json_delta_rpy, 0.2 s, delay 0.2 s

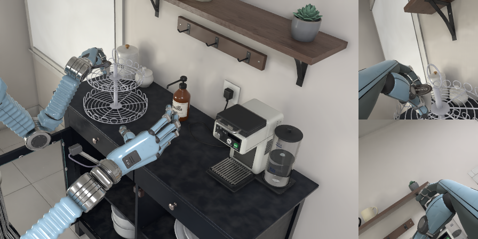R 567 -10 876, -12 99 -8, 89 14 43, 108, tips 16 23 126, 25 155 127, 7 155 127, -11 156 122, -28 156 103. L 341 590 699, 39 37 -84, 25 -92 -29, 40, tips 16 -61 127, 25 -118 127, 6 -116 127, -11 -113 122, -28 -116 106. Camera 636 -899 1498, 1 82 -57, 100 3 7

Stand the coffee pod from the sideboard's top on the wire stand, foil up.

{"left": {"position": {"x": 0.8, "y": -0.8, "z": -16.0}, "grip": 0.23}}
